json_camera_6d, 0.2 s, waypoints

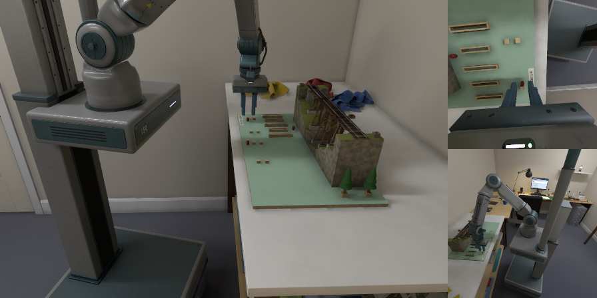R 84 -130 1075, 0 88 47, -100 1 -3, 23. Base. Camera 440, 0 -88 -47
{"arm": {"position": [0.084, -0.130, 1.075], "rotation": [0.033, 0.474, -0.880, -0.999, 0.014, -0.029], "gripper": 0.023}, "base": [0.000, 0.000, 0.000]}

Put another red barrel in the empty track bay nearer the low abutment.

{"arm": {"position": [0.084, -0.126, 1.077], "rotation": [0.032, 0.474, -0.880, -0.999, 0.015, -0.028], "gripper": 0.023}, "base": [0.000, 0.000, 0.000]}
